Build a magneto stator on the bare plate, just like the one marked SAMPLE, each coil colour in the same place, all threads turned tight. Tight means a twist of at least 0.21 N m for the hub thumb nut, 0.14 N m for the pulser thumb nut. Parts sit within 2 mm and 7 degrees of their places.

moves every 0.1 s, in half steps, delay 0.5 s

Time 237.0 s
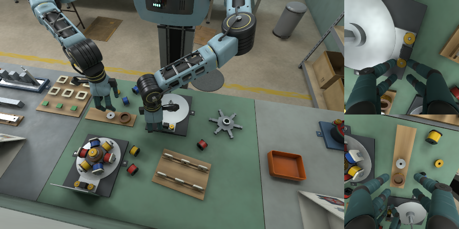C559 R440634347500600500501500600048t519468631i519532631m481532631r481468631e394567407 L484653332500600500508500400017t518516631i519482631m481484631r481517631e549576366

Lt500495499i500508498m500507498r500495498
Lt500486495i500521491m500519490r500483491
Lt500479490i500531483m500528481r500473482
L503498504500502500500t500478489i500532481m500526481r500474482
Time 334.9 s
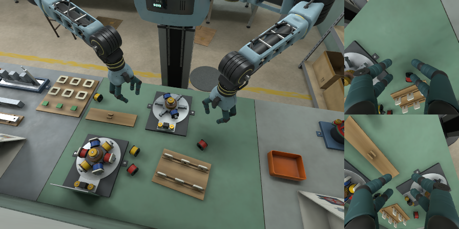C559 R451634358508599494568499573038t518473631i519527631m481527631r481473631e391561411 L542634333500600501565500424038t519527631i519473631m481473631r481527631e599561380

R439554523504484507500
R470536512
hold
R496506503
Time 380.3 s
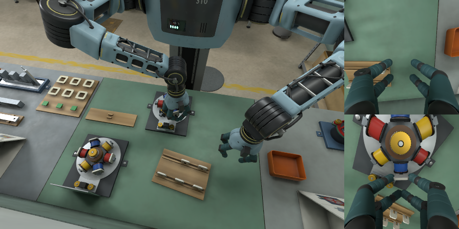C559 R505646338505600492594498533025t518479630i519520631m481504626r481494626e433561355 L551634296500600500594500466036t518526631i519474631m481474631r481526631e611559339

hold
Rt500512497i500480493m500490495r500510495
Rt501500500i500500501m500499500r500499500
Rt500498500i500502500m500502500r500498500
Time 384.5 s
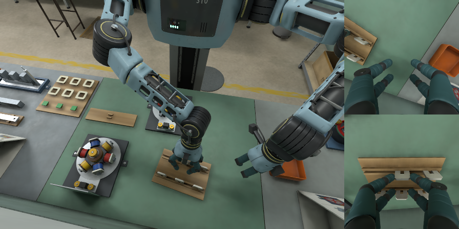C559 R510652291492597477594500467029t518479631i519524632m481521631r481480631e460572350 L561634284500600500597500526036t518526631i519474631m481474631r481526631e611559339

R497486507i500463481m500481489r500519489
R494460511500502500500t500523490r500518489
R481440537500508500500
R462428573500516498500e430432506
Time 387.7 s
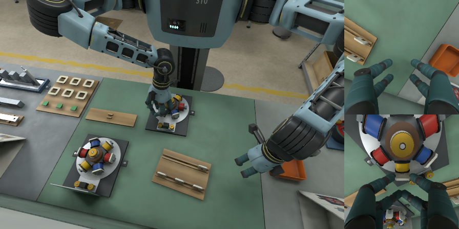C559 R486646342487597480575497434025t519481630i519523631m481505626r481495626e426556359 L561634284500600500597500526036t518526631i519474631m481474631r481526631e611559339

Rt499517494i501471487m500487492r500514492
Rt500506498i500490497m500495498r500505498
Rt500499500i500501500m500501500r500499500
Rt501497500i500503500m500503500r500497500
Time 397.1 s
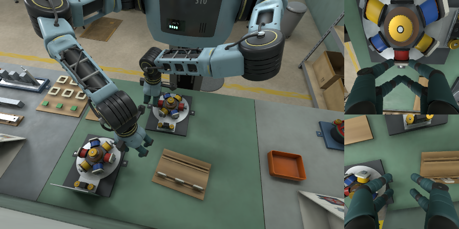C559 R470634301501600500593499464036t519474631i519526631m481526631r481474631e424560360 L479649360491599505482503402025t518520630i519479631m481495626r481505626e551567332

Lt500505500i500495500m500495500r500505500
Lt500506500i500494500m500486503r500513503
Lt500504500i500496500m500485503r500515503
Lt500501500i500501500m500487503r500513503
R502496500 L502496502i500502500m500491502r500508502
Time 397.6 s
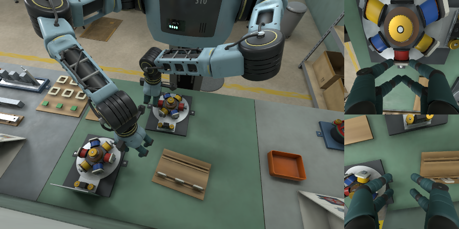C559 R470634301501600500593499464036t519474631i519526631m481526631r481474631e424560360 L480649360491599505482503402030t518522631i519476631m481493627r481508627e551567332

R513478491496500503500 L506474499500498498500r500505501
R528464476493500504500 L514448491500494498500m500498501r500502501
R556476446481498508500 L543426471500482498500t500499500m500499500e553452489
R583502418472498512500 L573418448499468496500r500501500
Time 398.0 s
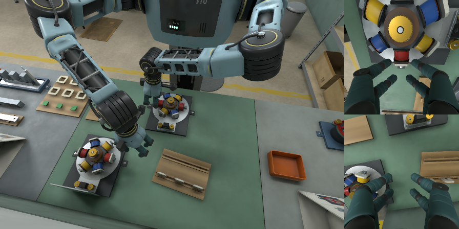C559 R470634301501600500593499464036t519474631i519526631m481526631r481474631e424560360 L480649360491599505482503402039t518528631i519472631m481479630r481521629e551567332

R597540405468498515500 L602426428499456494500
R596566409470500512500e626546458 L616440417499450494500
R570574435475500509500 L625458411498446492500
R541568463 L626470409498444492500e631476510
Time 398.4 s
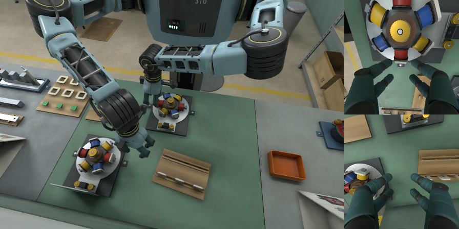C559 R473631297499600496593500464036t519474631i519526631m481526631r481474631e428558358 L482642358491600504485503401037t518527631i519473631m481475631r481525631e555563331

R518544486 L628480408500444490500e628484519
L628490408500444492500e620492526
L623502413500446492500
L613514422500452492500
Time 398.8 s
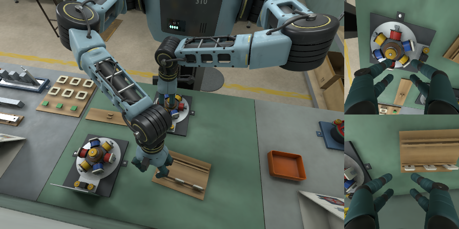C559 R486638283492598483594501465036t519474631i519526631m481526631r481474631e442562352 L496632347492600502507502400036t518526631i519473631m481474631r481526631e569557329

L586526441501462494500
R498500502 L557530462501476494500
L529524480499486496500
hold
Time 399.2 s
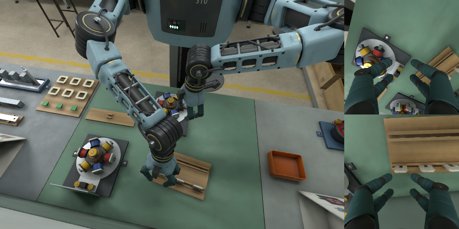C559 R490645280491597478594501465036t519474631i519526631m481526631r481474631e451568350 L520629329496600500542502409036t518526631i519473631m481474631r481526631e595553333

L502504500
hold
hold
hold
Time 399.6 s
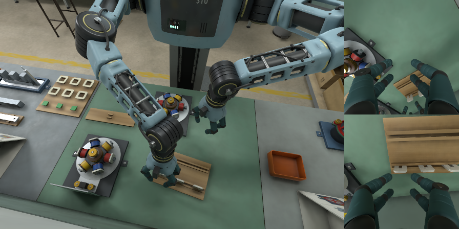C559 R490645280491597477594501465036t519474631i519526631m481526631r481474631e450568350 L532634321499600500557501418036t518526631i519474631m481474631r481526631e604556336

hold
R496498503 L496498503
hold
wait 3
R498512502
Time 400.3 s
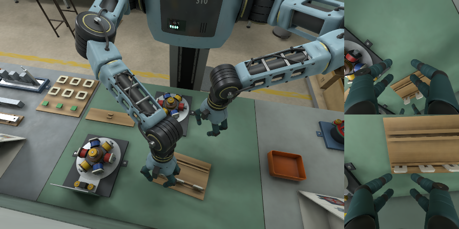C559 R490645280491597477594501465036t519474631i519526631m481526631r481474631e450568350 L532634321500600500558500418036t518526631i519474631m481474631r481526631e604556336

R496524501498498498500
R496532501
R496532501 L498500502
R498524502
R501516504t500505500i500495499m500495500r500504500
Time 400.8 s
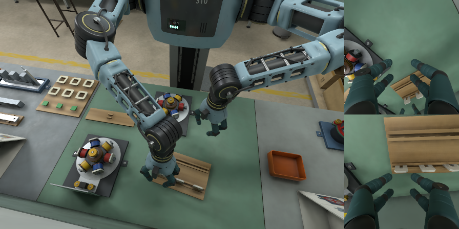C559 R489645280491597477594501465036t519474631i519526631m481526631r481474631e450568350 L532634321500600500558500418036t518526631i519474631m481474631r481526631e604556335

R499508504t500510500i500495499m500490500
R498504502i500495500m500496500r500504500
R498502502t500498500i500501500m500496500r500504500
Rm500497500r500504500
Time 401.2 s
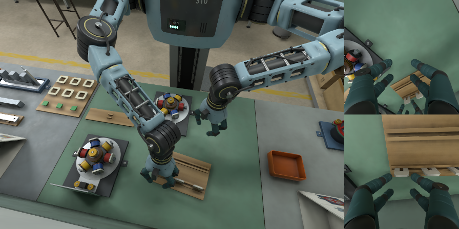C559 R489650279492597477594500465036t519474631i519526631m481526631r481474631e451571350 L532634321500600500558500418036t518526631i519474631m481474631r481526631e604556335

Ri500499500r500504500
Rt500504499i500494499m500496499r500504499
Rt500514496i500481494m500483493r500517494
Rt500521492i500469486m500473485r500527486
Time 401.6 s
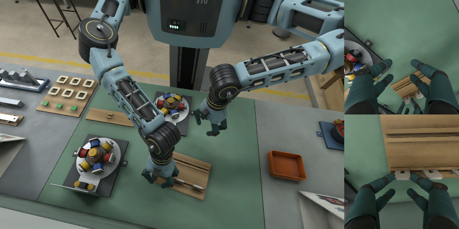C559 R489652279492597476594500465029t519480631i519525631m481519631r481478631e451572350 L532634321500600500558500418036t518526631i519474631m481474631r481526631e604556335

R499486506500498500500t500522490i500466483m500473484r500527484
R502464512500492500500t499523490i500465482m500480488r500520488
R509444533500472500500t499522491m500481489
R519436563500440500500e436442515
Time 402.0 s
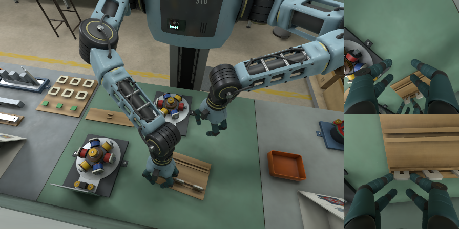C559 R489652279492597477594500465029t519478630i519523631m481515630r481483630e451572350 L532634321500600500558500418036t518526631i519474631m481474631r481526631e604556335

R528440596500410500500e419440523
R537448619500392498500e414446530
R539458631502382498500
R542464636502380498500
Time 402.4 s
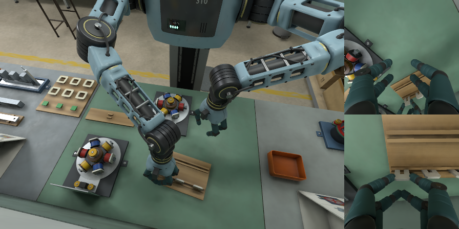C559 R490648281493597476595500470025t518481630i519522631m481504626r481494626e448569351 L532634321500600500558500418036t518526631i519474631m481474631r481526631e604556335

R541468639502378500500
R539472641502376500500e450490527
R538476645504376499500e460494523
R536480648504376499500e473498516
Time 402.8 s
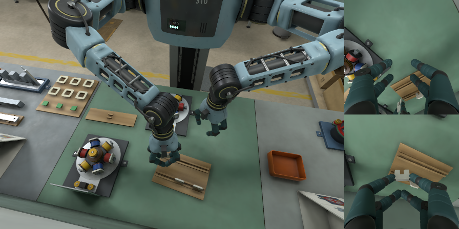C559 R495640295504597474599500516025t518481630i519522631m481504626r481494626e438561353 L532634321500600500558500418036t518526631i519474631m481474631r481526631e604556335

R535484648504376499500e482506510
R533488648504376499500e494510501
R531494649504374499500e505510495
R526498648504374499500
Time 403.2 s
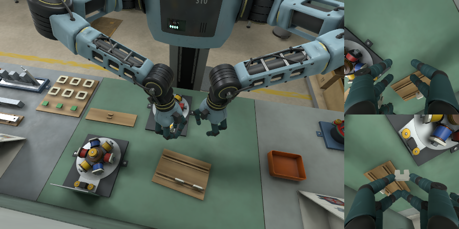C559 R502634320521597485559500581025t518481630i519522631m481504626r481494626e425557360 L532634321500600500558500418036t518526631i519474631m481474631r481526631e604557335

R524510644504378499500
R520524635502386500500
R514538609502408500500i499465482e544524475
R509546576502438500500t501521492i499465482
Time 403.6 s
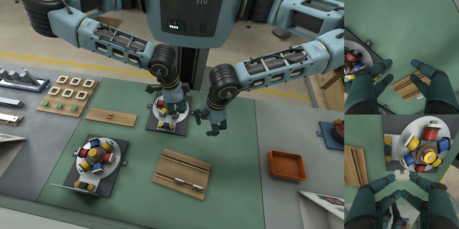C559 R508632345525597503493499600025t518481630i519522631m481504626r481494626e423557361 L532634321500600500558500418036t518526631i519474631m481474631r481526631e603556335

R505542542502466500500i499465482
Ri499465482
R500512508i498465482
Ri498465482
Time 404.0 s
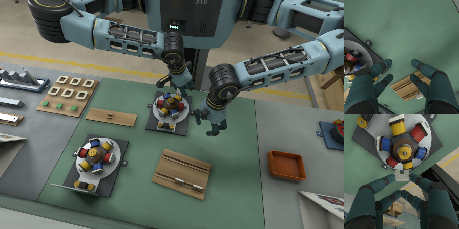C559 R512635367517597518434498575025t518481630i519522631m481504626r481494626e429561357 L532634321500600500558500418036t518526631i519474631m481474631r481526631e603557335

Ri498465482
Ri498465482
Ri498465482
R500504498498500502500i498465482
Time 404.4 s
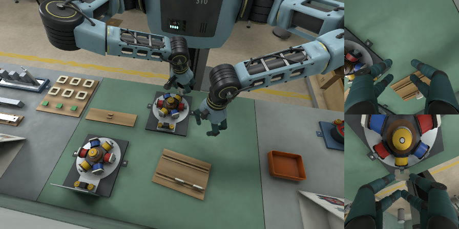C559 R512640372515597521423497564025t519481630i519522631m481504626r481494626e432563355 L532634321500600500558500418036t518526631i519474631m481474631r481526631e603557335

R499510496i498465482
R497514496i499465482
R495514497i499465482
R495512497i499465482
R496512499i499465482
R498516500i499465482
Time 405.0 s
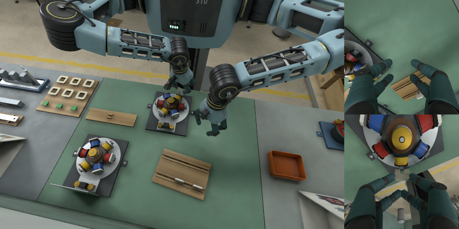C559 R512641372514597521423497564025t519481630i519522631m481504626r481494626e433563355 L532634321500600500558500418036t518526631i519474631m481474631r481526631e604557335

R498522502i499465482
R500524502i499465482
R500522502i499465482
R500516502i499465482
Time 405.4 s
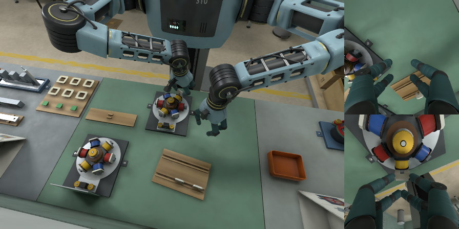C559 R512643371514597521424497564025t519481630i519522631m481504626r481494626e433565355 L532634321500600500558500418036t518526631i519474631m481474631r481526631e604557335

Ri499465482
R498504502i499465481
Ri499464481
Ri499465481
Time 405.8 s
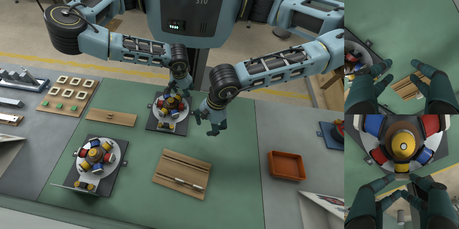C559 R512646371514597521423497564025t519481630i519522631m481504626r481494626e433566355 L532634321500600500558500418036t518526631i519474631m481474631r481526631e604557335

Ri499465482
Ri499465482
Ri499465482
Rt500511496i499481493m500490495r500510495
Rt500501500i500500499m500499500r500499500
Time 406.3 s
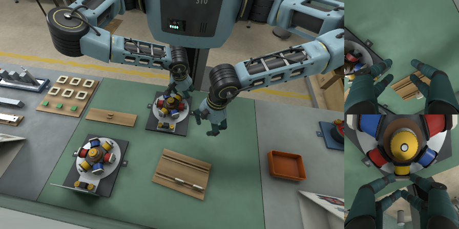C559 R512648371514597521424497564025t519480630i519522631m481504626r481494627e433567355 L532634321500600500558500418036t518526631i519474631m481474631r481526631e603557335

Rt500498500i500502500m500502500r500498500
Rt500496500i500504500m500504500r500496500
Rt500494500i500505500m500513502r500489501
Rt500493501i500505501m500516504r500487503
Rt500498501i500501500m500515503r500487503
Ri500498500m500510502
R498484500498502500500i500498500m500506501r500494501 L495488495500498500500
R493458495498504500500m500504501 L489472484498494502500
R474434481496510503500i500499500m500502501r500498501 L472464455495482505500e480484494
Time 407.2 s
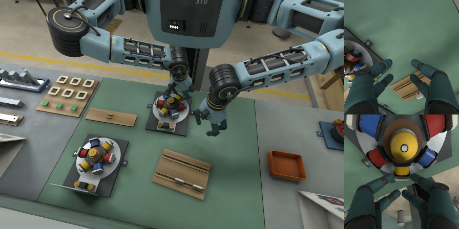C559 R512648371514597521424497564036t519475630i519527631m481512628r481486628e433567355 L532634321500600500558500418036t518526631i519474631m481474631r481526631e603557335

R442422457493520506500 L453472420492468510500e460490486
R413424436491528508500 L434488387488458513500e438500476
R392436420490536510500 L422506371484452513500e423514471
R382450412490538510500 L419520365482450514500e414524471
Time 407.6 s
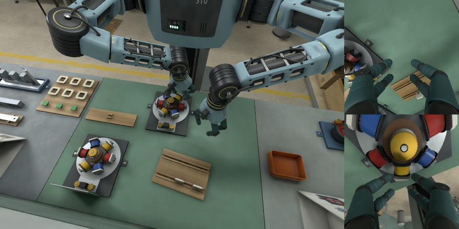C559 R512647371514597520424497565037t519474631i519527631m481524630r481475630e433566355 L532633320500600500558500419036t518526631i519474631m481474631r481526631e603556335

R379466407488540513500 L422532367480448512500e405534473
R376478405489542515500 L428544376480450512500e399538478
R376486403489542517500 L434554387482456510500
R379498407491542516500e466494542 L447558411483464508500
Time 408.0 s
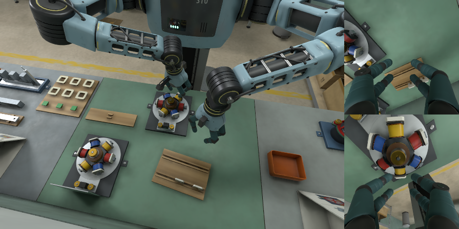C559 R502635363513598515432498573036t519474631i519527631m481526631r481474631e420558363 L524630307495600495571500430036t518526631i519474631m481474631r481526631e595555332

R384508412491540516500e477500529 L465556440487476505500
R403520426493534514500 L481544469
R430528447494524511500 L493528487
R459528468498514509500
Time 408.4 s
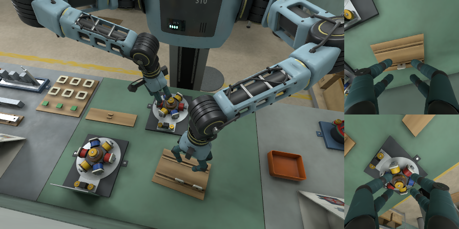C559 R485630350510599507448499585036t519474631i519527631m481526631r481474631e410556371 L512634287492599486587500450036t518526631i519474631m481474631r481526631e583559329

R481520486
hold
hold
L503498504
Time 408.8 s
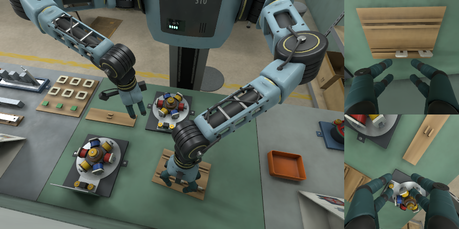C559 R464631333503600501470500595036t519474631i519527631m481526631r481474631e404556378 L505644274492597478594500465036t518526631i519474631m481474631r481526631e570567328

hold
hold
hold
hold
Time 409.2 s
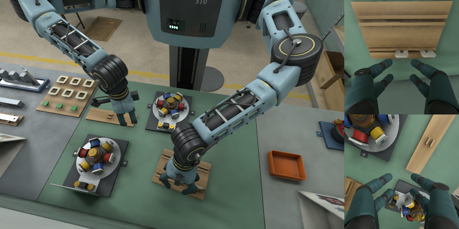C559 R460634330500600501474499597036t519474631i519527631m481526631r481474631e405557378 L505645274492597477594500465036t518526631i519474631m481474631r481526631e570568328

R502498502
R504498501 L505498503
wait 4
L500512500500498502500
L498524498
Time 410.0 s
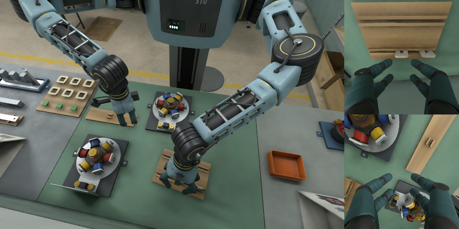C559 R460634330500600501474499597036t519474631i519527631m481526631r481474631e405557378 L505645274492597477594500465036t518526631i519474631m481474631r481526631e570567328

L498534500
L498534502
L500526502
L502516502t500495500i500506500m500505500r500495500
L502508502t500498500i500503500m500503500r500498500
